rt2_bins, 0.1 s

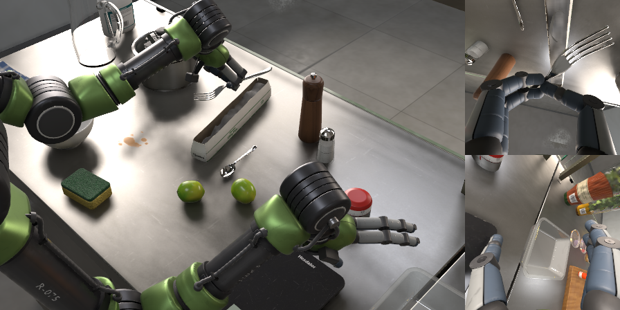R 587 -430 150, 70 -31 -65, 36 -63 69, 126, tips 0 -75 146, 12 74 147, -12 74 147. L 777 97 143, 45 -12 -88, -2 99 -14, 0, tips 0 5 128, 12 -6 131, -12 -4 129. Camera -15 -760 916, 51 56 -65, 72 -69 -3

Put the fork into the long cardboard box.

0 128 128 128 128 128 128 0 128 128 128 128 128 128 128 128 128 131 131 124 125 133 133 254 128 128 128 128 128 128 128 128 128
